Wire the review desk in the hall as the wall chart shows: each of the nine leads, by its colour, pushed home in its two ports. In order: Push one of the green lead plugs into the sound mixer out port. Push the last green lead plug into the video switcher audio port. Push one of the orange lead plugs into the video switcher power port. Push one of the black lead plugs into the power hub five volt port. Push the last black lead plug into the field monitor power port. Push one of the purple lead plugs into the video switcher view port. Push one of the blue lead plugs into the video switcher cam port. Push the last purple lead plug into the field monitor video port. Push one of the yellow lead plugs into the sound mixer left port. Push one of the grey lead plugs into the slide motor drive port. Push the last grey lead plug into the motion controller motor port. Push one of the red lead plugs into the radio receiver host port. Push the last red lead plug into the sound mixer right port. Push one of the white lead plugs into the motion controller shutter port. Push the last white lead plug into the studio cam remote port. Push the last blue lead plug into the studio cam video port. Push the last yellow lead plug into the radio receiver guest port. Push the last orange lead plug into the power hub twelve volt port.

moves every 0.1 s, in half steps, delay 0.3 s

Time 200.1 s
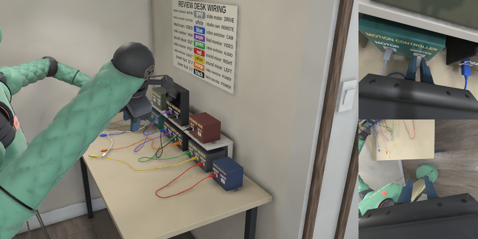C522 R470590451485585550551550431030e399612355 L458713742563571532545500411011e310617725

hold
hold
hold
L498498501501500498500
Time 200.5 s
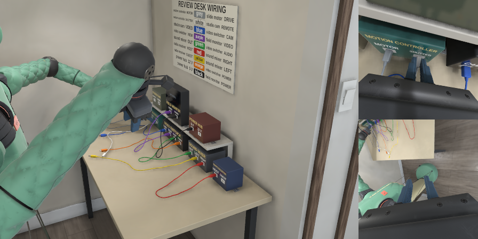C522 R470590451485585550551550431030e399613355 L459713742563571532545500411011e311617725

L499498504501500498514
hold
hold
L499498502501500498500
L494496498
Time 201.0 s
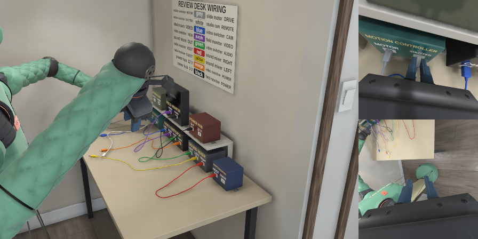C522 R470590451484585550551550431030e399613355 L459713742563571532545500411011e310617725

L485488494
L474476487
L459458477499506502500
L444444462498514506500e451466504
